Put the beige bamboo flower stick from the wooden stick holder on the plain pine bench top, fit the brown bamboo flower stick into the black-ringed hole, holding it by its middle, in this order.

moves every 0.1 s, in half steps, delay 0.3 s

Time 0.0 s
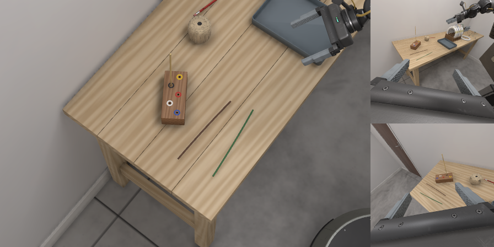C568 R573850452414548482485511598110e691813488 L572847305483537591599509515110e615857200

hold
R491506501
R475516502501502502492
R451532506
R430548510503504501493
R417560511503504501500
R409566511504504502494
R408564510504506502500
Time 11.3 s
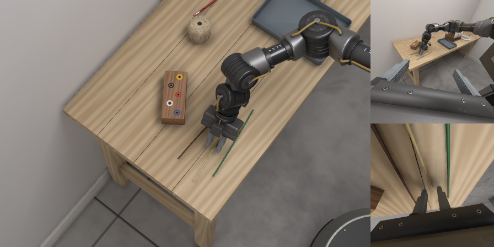C568 R520933412477590462585500448024e590861465 L572847305483537592599509515110e615857200

R469488558502518499500
R471496550502516499500
R480500535502510499500
R488498522500506500500
R495500510500504500500
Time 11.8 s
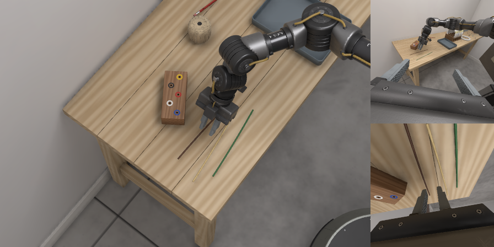C568 R514923423473590466578500438024e590855467 L572847305483537592599509515110e615857200

R499500506
hold
hold
hold
R500516500500500500497
R500534500
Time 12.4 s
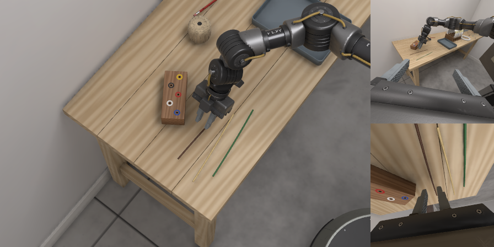C568 R512923427472590467575500434024e590855467 L572847305483537592599509515110e615857200

R500548500
R501552502501502502496
R501544502
R501532502500500500500
R500522500
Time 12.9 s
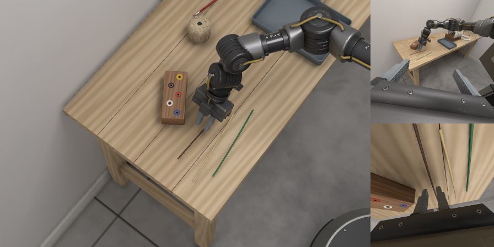C568 R512930427472590467575500434018e589857466 L572847305483537592599509515110e615857200

R501516497
R500508500
R500504500500500500482
hold
hold
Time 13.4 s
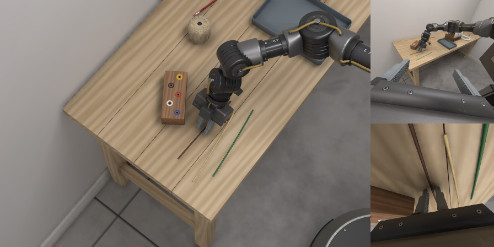C568 R512937427472590468575500434018e590861464 L572847305483537592599509515110e615857200

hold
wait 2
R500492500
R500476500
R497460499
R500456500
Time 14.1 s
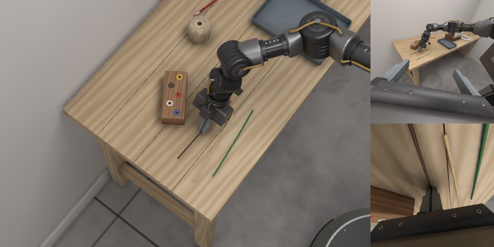C568 R512937427472590468575500434003e590861465 L572847305483537592599509515110e615857200

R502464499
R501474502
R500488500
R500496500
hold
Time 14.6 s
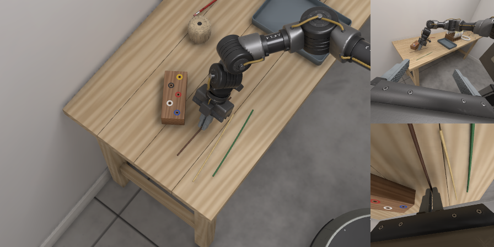C568 R512929427472590468575500434005e590858466 L572847305483537592599509515110e615857200

hold
R499494503504496502500
R497488507510490505500
R493480512517484508500
R490474514522478512500
R489472517525476512500
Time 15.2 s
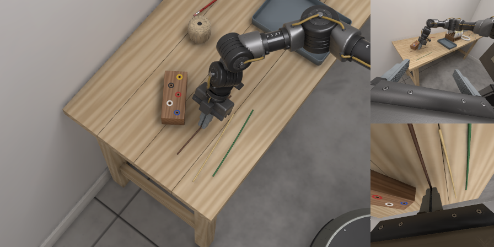C568 R512927427472590468576501435003e590857466 L572847305483537592599509515110e615857200

R490470518528474513500
R490470518528474513500
R488466518526472514500
R488468518528474513500
R488468518528474513500
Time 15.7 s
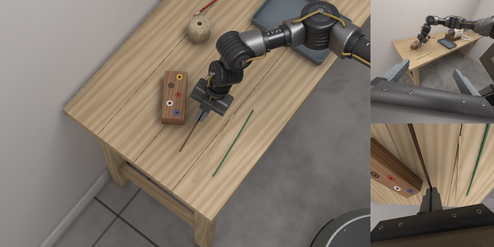C568 R510921431468593480586520452003e589852467 L572847305483537592599509515110e615857200

R488468518528474513500
R489468517525474512500
R488466518525474512500
R488466518528474513500
R488466518528472513500e505476508
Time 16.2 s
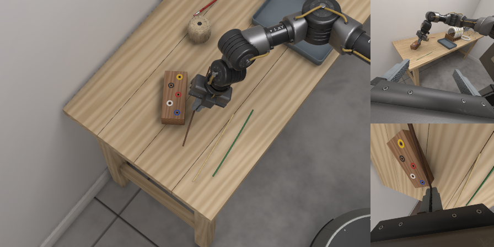C568 R507913436460591494590538481003e588847467 L572847305483537592599509515110e615857200

R488468515526472514500
R487468516526474514500
R488472518526474514500
R488474518528474513500
R486478519528474513500
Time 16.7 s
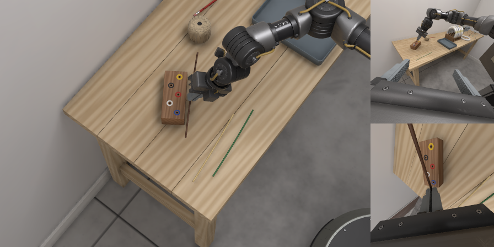C568 R503904440450586504586550513003e590842470 L572847305483537592599509515110e615857200

R486480519526474514500
R487482520526472514500
R489484519526472514500
R488488522526474514500
R487490520526474514500
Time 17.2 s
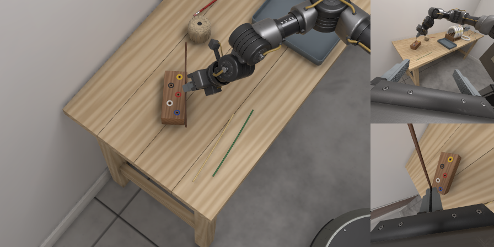C568 R500898445438578510573552544003e593840473 L572847305483537592599509515110e615857200

R487490520528474513500
R486490519526474514500
R486490519526472514500
R486490519526472514500
R487488520526474514500
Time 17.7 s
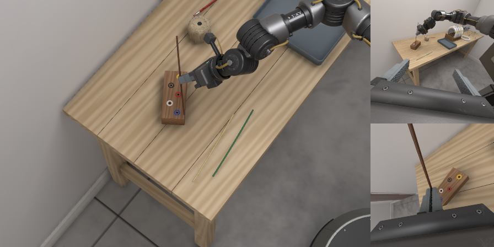C568 R497894450427567511553546571003e599841478 L572847305483537592599509515110e615857200

R489490519526474514500
R489490519528472513500
R488488518528472513500
R488488518526474514500
R488490518526474514500
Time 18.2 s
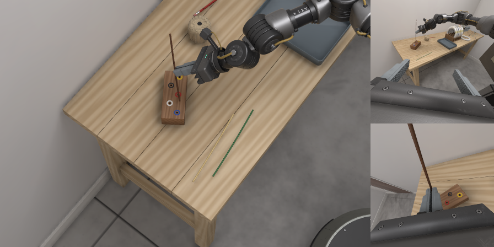C568 R493892455417556507529531590003e605842482 L572847305483537592599509515110e615857200

R489492517526474514500
R493500514521480510500
R494510509514486507500
R498518504508492505500
R500524500
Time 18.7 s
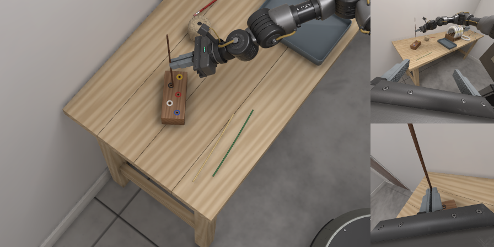C568 R490889459411545499504510599003e609843484 L572847305483537592599509515110e615857200

R500518500
R500512500
R500504500
hold
hold
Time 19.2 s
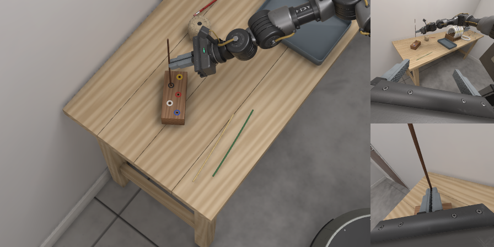C568 R489894461409542496497503600003e609845484 L572847305483537592599509515110e615857200

R502502499
R503504501
R503504501
R503504501
hold
hold
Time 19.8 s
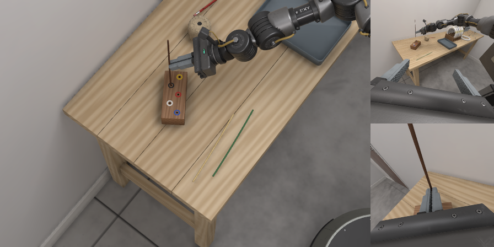C568 R489895461409542496497504600003e609846484 L572847305483537592599509515110e615857200

hold
R500502500
R500504500
R500504500
R500504500
R500504500
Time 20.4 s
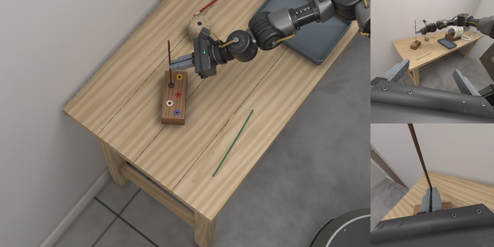C568 R489895461409542496497504600003e609846484 L572847305483537592599509515110e615857200

R502506499
hold
R500504500
hold
hold
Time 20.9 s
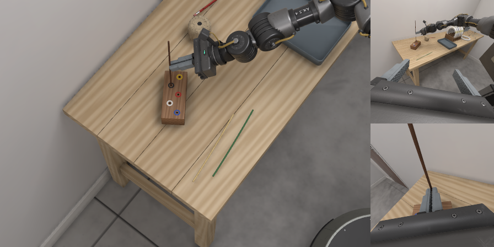C568 R489897461409542496497504600003e609846484 L572847305483537592599509515110e615857200

hold
R502510499e493496497
R502522499e492502495
R500530500
R500532500
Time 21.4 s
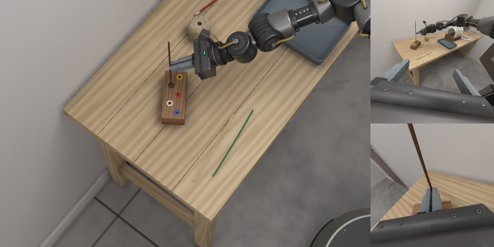C568 R489897461409542496497504600003e609847484 L572847305483537592599509515110e615857200

R500526500
R500520500
R500516500
R500512500
R500506500
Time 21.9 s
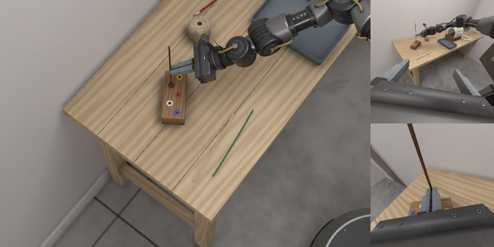C568 R489904461409542496497504600003e608849482 L572847305483537591599509515110e615857200

hold
hold
R500504500499500498527
hold
hold
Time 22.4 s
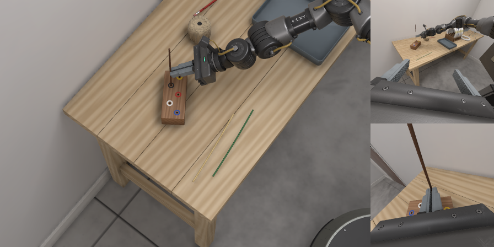C568 R489906461409542496497504600003e607850482 L572847305483537592599509515110e615857200

hold
hold
hold
R510494501500500500505
R526486500
R550476503500500500513
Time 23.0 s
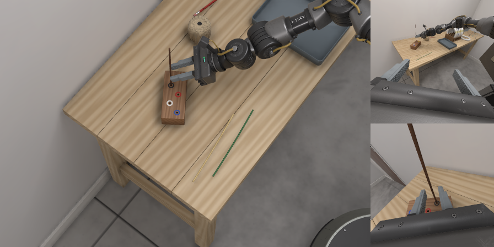C568 R489907461409542495497504600030e607850482 L572847305483537591599509515110e615857200

R573464505
R581460507500500500509
R574464504
R558474501500498500503
R538484499
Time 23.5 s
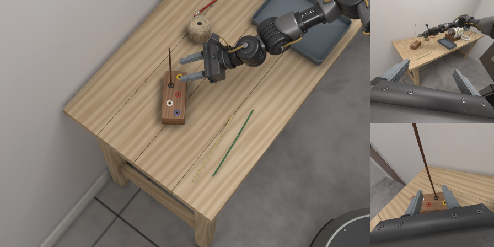C568 R499902461410542496497504600048e615846487 L572847305483537592599509515110e615857200

R522490500
hold
hold
hold
hold
